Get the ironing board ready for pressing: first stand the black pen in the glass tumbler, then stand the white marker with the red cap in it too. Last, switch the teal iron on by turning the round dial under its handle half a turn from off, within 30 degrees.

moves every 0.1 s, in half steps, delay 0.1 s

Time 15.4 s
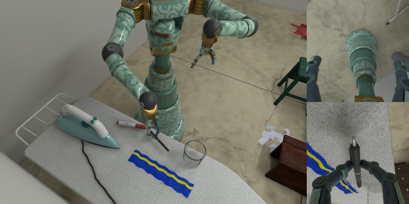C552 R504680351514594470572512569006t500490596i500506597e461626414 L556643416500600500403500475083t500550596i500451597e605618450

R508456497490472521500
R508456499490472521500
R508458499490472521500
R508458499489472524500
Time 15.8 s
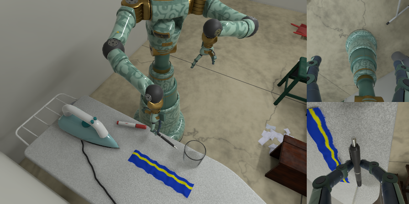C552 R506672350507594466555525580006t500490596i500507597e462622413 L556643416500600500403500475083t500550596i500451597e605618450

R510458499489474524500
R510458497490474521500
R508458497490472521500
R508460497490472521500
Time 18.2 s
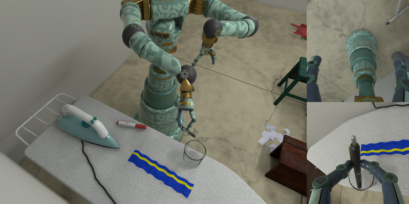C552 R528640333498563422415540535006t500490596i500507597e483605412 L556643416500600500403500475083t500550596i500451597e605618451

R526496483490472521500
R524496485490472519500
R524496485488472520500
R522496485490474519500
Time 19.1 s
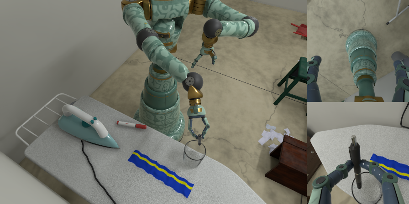C552 R537639326510555417402520502006t500490596i500507597e496611414 L556643416500600500403500475083t500550596i500451597e605618451

R495526511
R494556515498500500500
R496570515i500490496
R499568512
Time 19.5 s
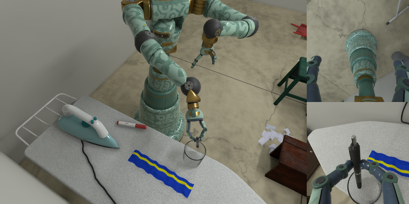C552 R537650327509554417402520502006t500490596i500507597e494615413 L556643416500600500403500475083t500550596i500451597e605618451

R501566512
R499560510
R499544508
R499528508t500505498i500493496
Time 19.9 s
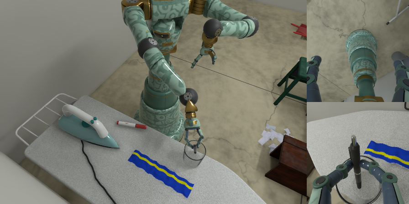C552 R537663328509554416402520502005t500490597i500506597e498623415 L556643416500600500403500475083t500550596i500451597e605618451

R497512508t500502499i500498499
Rt500499500i500501500
Rt500497500i500503500
Rt500495500i500505500
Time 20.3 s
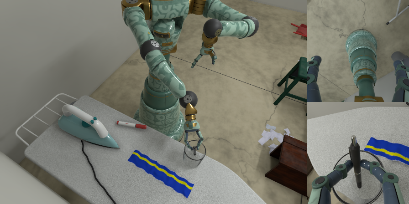C552 R538664328509554416402520502008t500489597i500508597e499624415 L556643416500600500403500475083t500550596i500451597e605618451

Rt500490500i500512500
Rt500494500i500510500
Ri500507500
hold
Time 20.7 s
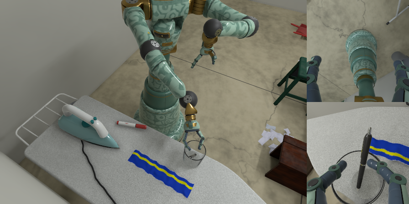C552 R538664328509554416402520502026t500481597i500518597e499624415 L556643416500600500403500475083t500550596i500451597e605618451

hold
hold
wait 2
R494466521t500495500i500505500
R490438535502498502500t500494500i500506500
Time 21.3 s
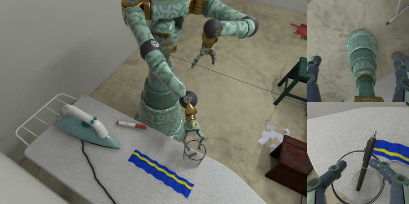C552 R538662329509554417402520502028t500480597i500519597e495621414 L556643416500600500403500475083t500550596i500451597e605618451

R479442541507492507500
R473462542514482514500
R470484536518478518500
R467502530519476520500
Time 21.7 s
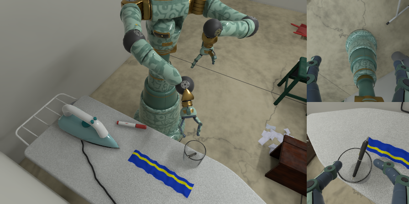C552 R533653337512561422401512494038t500475597i500524597e484611411 L556643416500600500403500475083t500550596i500451597e605618451

R463514529521472522500
R461518529525468523500
R459518529525468525500
R459518529525468527500
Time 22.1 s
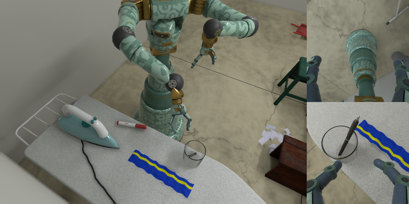C552 R525657342516576437404498474038t500475597i500524597e474607411 L556643416500600500403500475083t500550596i500451597e605618451

R459520529525468527500
R459520529525466527500
R459520529525466527500
R459520529525468527500
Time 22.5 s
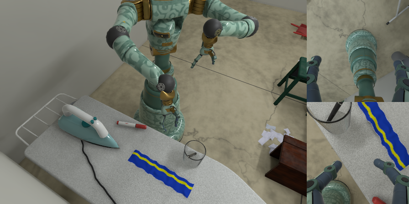C552 R515663349512590459417486446038t500475597i500524597e468608412 L556643416500600500403500475083t500550596i500451597e605618451

R459520529525468527500
R459520531525468525500
R461522531525468525500
R461522529525466527500
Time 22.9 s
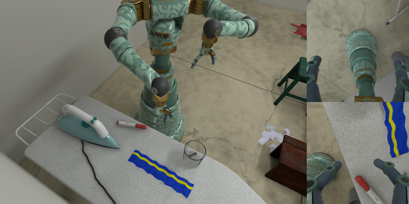C552 R506668356501598479435484425038t500475597i500524597e466609412 L556643416500600500403500475083t500550596i500451597e605618451

R461520529525466527500
R461520529523468527500
R461522531523468527500
R461522531525468525500
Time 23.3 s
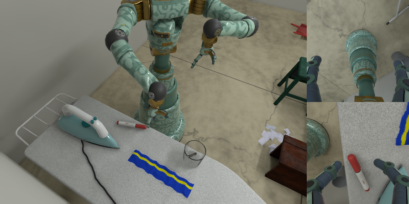C552 R498673362483599496460489409038t500475597i500524597e467611412 L556643416500600500403500475083t500550596i500451597e605618451

R459522531525468525500
R463520529523470525500
R476512519516480516500
hold
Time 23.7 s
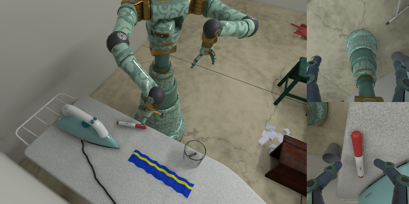C552 R490677367467594507480500402038t500475597i500524597e468613412 L556643416500600500403500475083t500550596i500451597e605618451

R498498504
hold
R498500502t500501500i500499500
R496520502498500502500t500506499i500491498
R492540503t500503500i500498500
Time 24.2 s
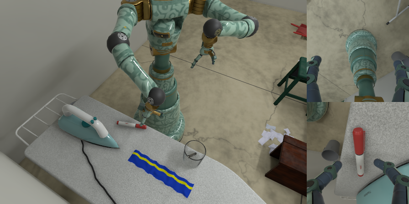C552 R490678367467594507481500402038t500476597i500524597e469615412 L556643416500600500403500475083t500550596i500451597e605618451

R492546501t500508499i500489498
R492544501t500499500i500502500
R492534503i500502500
R495524505
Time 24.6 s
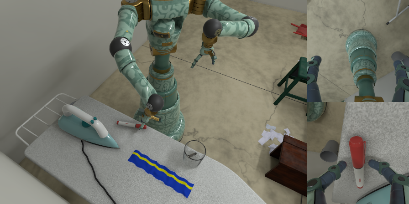C552 R488688367466594507481500402026t500481596i500518596e470620412 L556643416500600500403500475083t500550596i500451597e605618451

hold
R500502504
Rt500504500i500496500
hold
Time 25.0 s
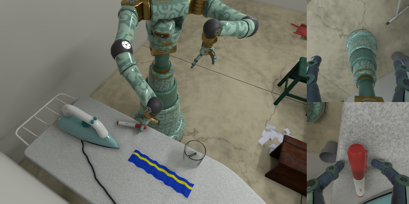C552 R488690367466594506481500402031t500479596i500521596e471622412 L556643416500600500403500475083t500550596i500451597e605618451

Rt500505500
Rt500505500i500496500
Rt500504500i500496500
Rt500504500i500496500
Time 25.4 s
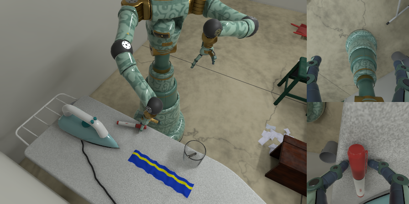C552 R488690367466594506481500402021t500484596i500516596e471622412 L556643416500600500403500475083t500550596i500451597e605618451

Rt500504500i500496500
Rt500504500i500496500
Rt500499500i500496500
Rt500503499i500495498
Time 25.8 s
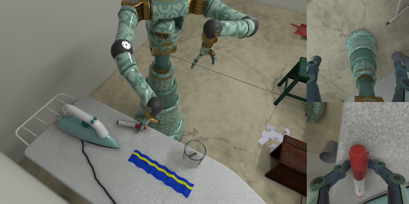C552 R488690367466594506481500402015t500487597i500514597e471622412 L556643416500600500403500475083t500550596i500451597e605618451

Rt500510495i500485493
Rt500518491i500478488
Rt500518491i500477488
hold
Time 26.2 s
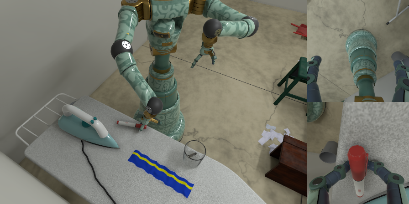C552 R488690367466594506481500402012t500489595i500511596e471622412 L556643416500600500403500475083t500550596i500451597e605618451

Ri500477488
hold
Ri500477487
R498496504
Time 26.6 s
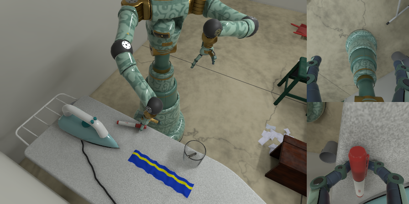C552 R488690367466594506481500402011t500489595i500511596e471622412 L556643416500600500403500475083t500550596i500451597e605618451

R500480502
R502462500498502498500
R513452494491506489500t500511496i500484493
R524446485485512478500t500506498i500490497e488468499
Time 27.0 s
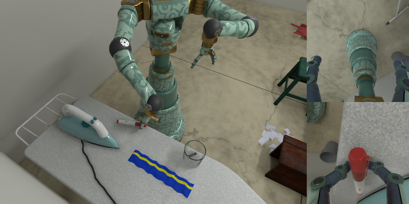C552 R489684366470595504479497402011t500489595i500511596e468617412 L556643416500600500403500475083t500550596i500451597e605618451

R532444480482514472500e488468501
R534444478480514470500
R536446478480514470500i500489496
R534448480481514472500
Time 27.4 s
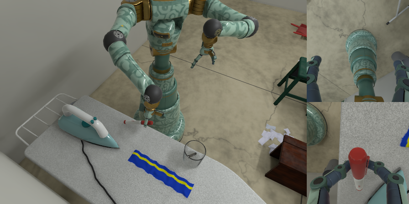C552 R497672360491599493467490406013t500488596i500512597e464611412 L556643416500600500403500475083t500550596i500451597e605618450

R534448480481514472500t500508497i500488495
R534448480480514470500
R534448480480516470500t500509496i500487494
R534448478481516472500
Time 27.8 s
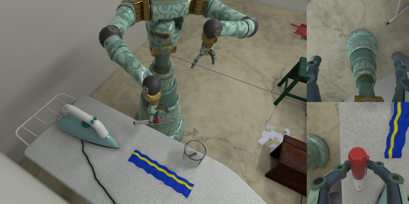C552 R505661355511597478454485413012t500488596i500512596e461607413 L556643416500600500403500475083t500550596i500451597e605618450

R534450478481514472500t500510496i500486494
R536452480479514472500
R538454477478514470500
R538456477480514470500
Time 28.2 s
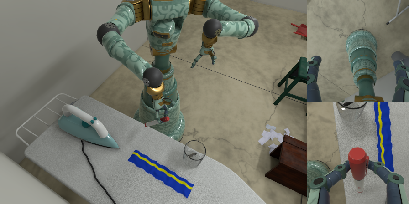C552 R513651349528588461441484421012t500489596i500512596e460605414 L556643416500600500403500475083t500550596i500451597e605618450

R539460475481514472500
R541464475481514472500
R545470474480514470500
R547474472480514470500
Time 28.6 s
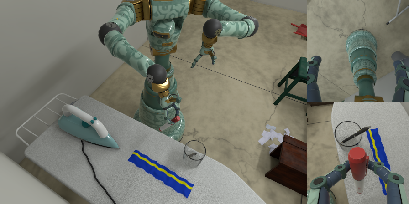C552 R523643342541573446430487430012t500489596i500512596e463605413 L556643416500600500403500475083t500550596i500451597e605618450

R549478470481514472500
R550482468481514472500e546508494
R550486468481514472500
R549486470481514472500
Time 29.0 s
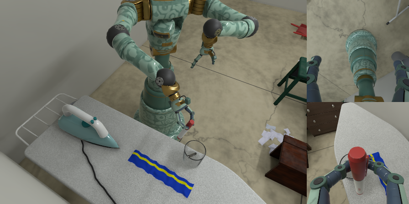C552 R534639334548555431420494440012t500489596i500512596e472607412 L556643416500600500403500475083t500550596i500451597e605618450

R532492482488508481500t500510496i500486494
Rt500511495i500485493
R498498504498502498500
R497498506i500484493
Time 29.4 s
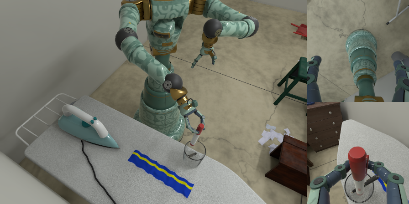C552 R538638331549547426418497443012t500489596i500511596e476609411 L556643416500600500403500475083t500550596i500451597e605618450

hold
hold
Rt500509497i500488495
Rt500507497i500490496
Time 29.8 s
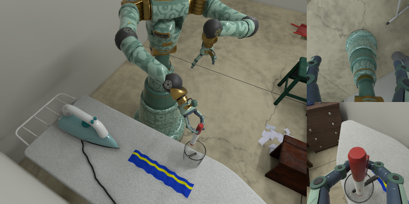C552 R538638331549546426418497444011t500489596i500511596e476609411 L556643416500600500403500475083t500550596i500451597e605618450

hold
R497498508
hold
hold
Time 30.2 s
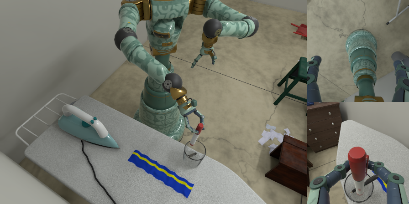C552 R538638331549546426417497444012t500488596i500512596e476609411 L556643416500600500403500475083t500550596i500451597e605618450

hold
R501528506
R502558504498498502500
R500570504
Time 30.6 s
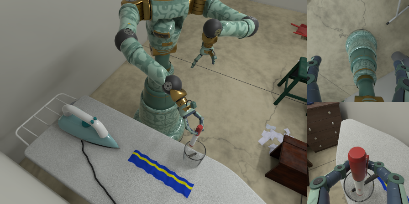C552 R538644331549546426418497443012t500488596i500512596e477612411 L556643416500600500403500475083t500550596i500451597e605618450

R499568506
R497564508
R497558508
R497544506
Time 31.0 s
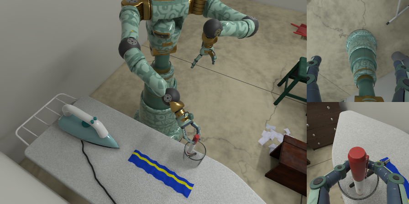C552 R538657331549546426418496443012t500488596i500512596e478619411 L556643416500600500403500475083t500550596i500451597e605618450

R499528506t500506498i500492497
R499512508t500502499i500497499
R499502508t500499500i500501500
Rt500497500i500503500
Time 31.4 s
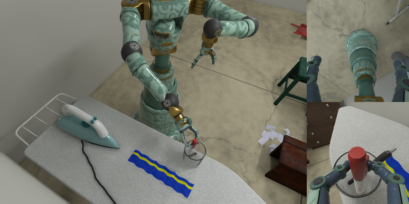C552 R538662331549546426418496443014t500487596i500513596e480624412 L556643416500600500403500475083t500550596i500451597e605618450

Rt500495500i500505500
Rt500490500i500510500
Rt500492500i500508500
hold
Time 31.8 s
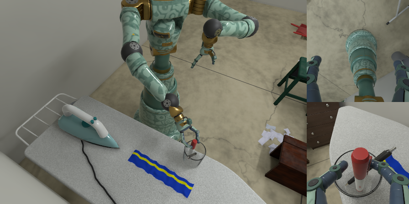C552 R538663331549546426418496443030t500479596i500520596e480624412 L556643416500600500403500475083t500550596i500451597e605618450

Ri500502500
hold
hold
hold
R489466522t500502500i500497500
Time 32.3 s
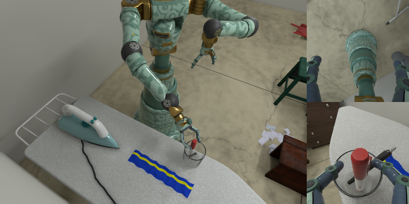C552 R538662331549546426418496443034t500477596i500522596e480624412 L556643416500600500403500475083t500550596i500451597e605618450

R476434535500502500500t500508499i500488498
R453430544500510500500t500503500i500495500
R435444546502518500500t500510497i500486496e419472510
R419462544504526502500t500498501i500504501
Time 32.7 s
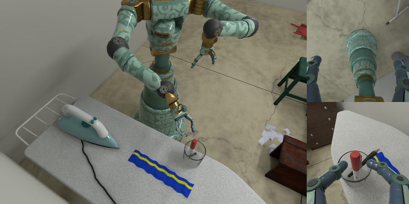C552 R528649339543547423414496449020t500483595i500514595e462618413 L556643416500600500403500475083t500550596i500451597e605618450

R409482543504532502500
R404488542504534502500
R404488540504534502500
R404488540504534502500
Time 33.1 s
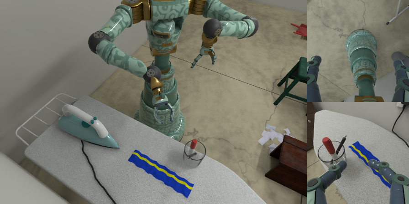C552 R507646347523550416404497472027t500481597i500518596e445616419 L556643416500600500403500475083t500550596i500451597e605618450

R404488540504534503500
R404488540504534503500e448490537
R404490540504534502500e454488536
R404490540504534502500
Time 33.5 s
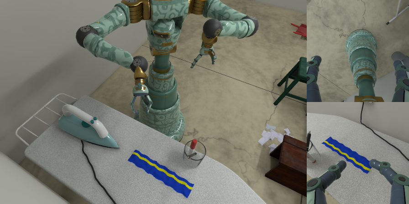C552 R488644354502553415400496494027t500481597i500519596e436615425 L556643416500600500403500475083t500550596i500451597e605618450

R404492540504534502500
R404500540504536502500
R406510540506536503500
R408522537506536503500
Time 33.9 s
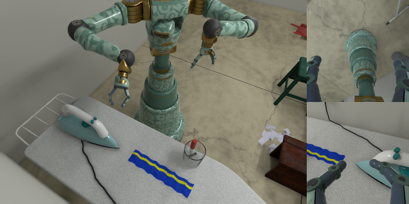C552 R466644363480555419402494521027t500481597i500519596e426614435 L555643416500600500403500475083t500550596i500451597e605618450

R412536535504536502500
R419550534504536502500
R423558531504534503500
R425564531504534503500
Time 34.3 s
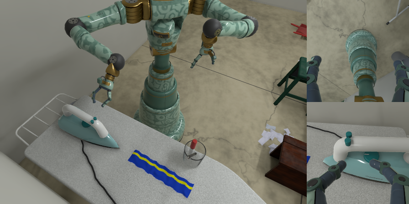C552 R444655371456558432413491549027t500481597i500519596e419617444 L555643416500600500403500475083t500550596i500451597e605618450

R433562528504532502500
R460538519502520502500
R487510508
hold
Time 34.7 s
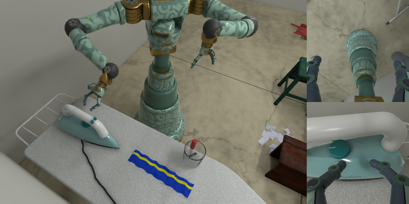C552 R434664375445559440422489561027t500481597i500519596e418619445 L555643416500600500403500475083t500550596i500451597e605618450

hold
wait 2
R504498502
R506498499
hold
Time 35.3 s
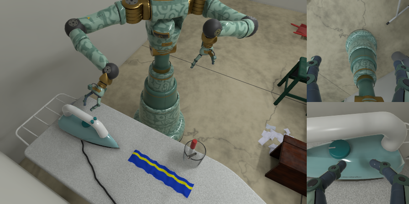C552 R435664374445559440422489561027t500481597i500519596e419619445 L555643416500600500403500475083t500550596i500451597e605618450

hold
R500498500
R488506487
R477514473
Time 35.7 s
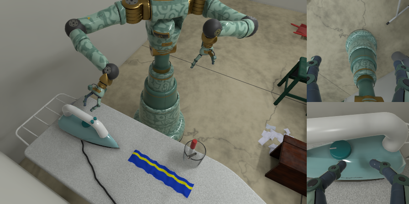C552 R434665373445559441422489561027t500481597i500519596e419619444 L555643416500600500403500475083t500550596i500451597e605618450

R470518467500498498500
R472520469
R481518480
R491516491
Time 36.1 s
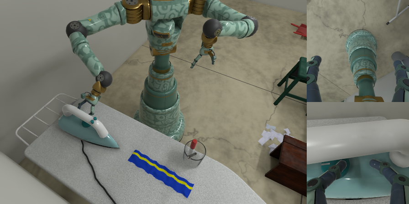C552 R428670366446559440421490561027t500481597i500519596e420620442 L555643416500600500403500475083t500550596i500451597e605618450

Re507498489
R498504502
hold
hold
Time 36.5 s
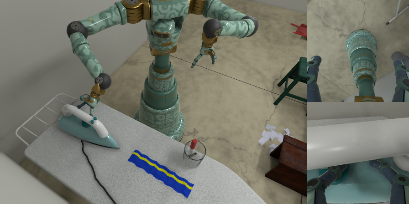C552 R428670365446559440421490561026t500482596i500519596e421620441 L556643416500600500403500475083t500550596i500451597e605618450

R501504506t500498500
R505502509
R509502511t500497501
R511502511
